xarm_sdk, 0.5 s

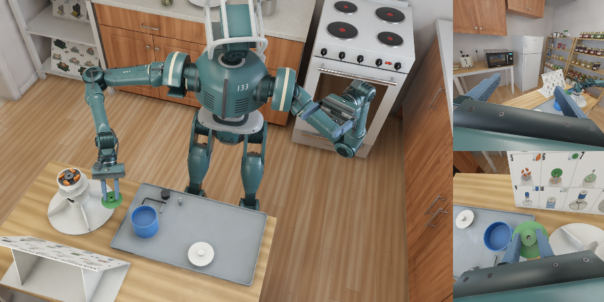R 511 -351 176, 61 19 -77, 30 -95 0, 31. L 376 329 578, 78 -62 -7, -62 -76 -17, 110. Base. Camera 1240 171 1394, -65 -9 -76, -18 98 4
right.set_servo_cartesian([511.2, -351.2, 176.5, 180.0, -39.7, 17.4])
right.set_gripper_position(237)
left.set_servo_cartesian([375.7, 329.0, 577.9, -112.4, -79.5, -106.4])
left.set_gripper_position(850)
base.move(0.0, 0.0, 0.0)

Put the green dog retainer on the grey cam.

right.set_servo_cartesian([504.3, -369.8, 197.6, 179.7, -39.7, 6.3])
right.set_gripper_position(171)
left.set_servo_cartesian([375.9, 328.5, 578.2, -112.4, -79.5, -106.4])
base.move(-0.1, -0.1, 0.0)
